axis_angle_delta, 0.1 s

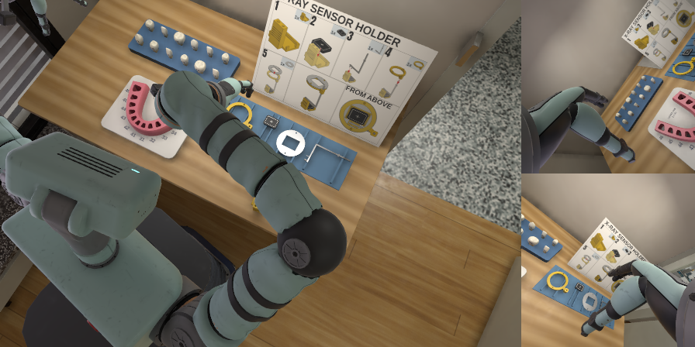R 461 20 294, 1 0 -100, 100 0 1, 81, tips 13 -10 103, 18 89 104, 3 90 105. L 379 408 346, 1 0 -100, -100 0 -1, 81, tips 13 10 103, 18 -89 104, 3 -90 105. Base. Camera 228 -260 961, 24 20 -95, 65 -76 0

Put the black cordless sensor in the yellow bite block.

right position: 0.5 0.2 0.3; rotation: 0.00 1.00 0.00 0.8
left position: 0.5 0.1 0.3; rotation: 0.01 1.00 0.00 0.8
